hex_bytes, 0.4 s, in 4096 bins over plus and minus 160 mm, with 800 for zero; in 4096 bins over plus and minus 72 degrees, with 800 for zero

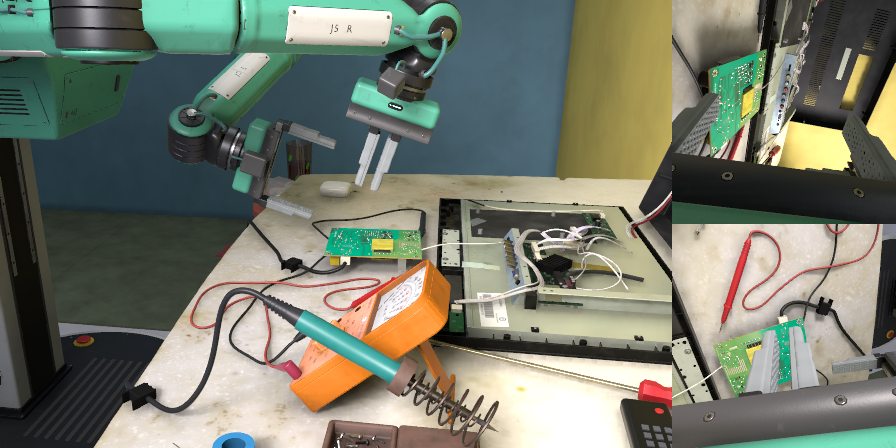R 44 257 876, -30 95 4, -95 -31 10, 10. L -31 302 1027, 94 31 -11, 31 -95 -3, 110. Camera 413, 0 35 94, 100 0 0

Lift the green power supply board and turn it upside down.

800800800800800800E7E6C371F8AF8028137FD000
